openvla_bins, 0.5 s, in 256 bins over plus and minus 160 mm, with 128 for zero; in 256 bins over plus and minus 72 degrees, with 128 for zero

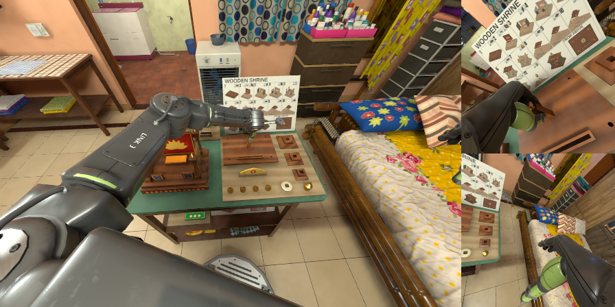R 424 4 302, 0 64 77, 55 -64 54, 96, tips 15 -12 123, 21 106 124, 4 106 125, -13 107 122, -28 104 102. L 93 -74 785, 1 64 77, 8 77 -64, 3, tips 15 -36 124, 16 -61 125, 7 -46 63, -10 -42 56, -21 -38 54. Base. Head 18 50. Camera 1418, 0 -64 -77

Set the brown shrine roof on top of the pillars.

128 128 128 128 128 128 255 128 128 128 128 128 128 128 128 128 128 128 128 128 128 128 126 86 78 128 128 128 0 128 128 128 128 128 128 128 128 128 128 128 128 128 128 128 128 128 128 128 128
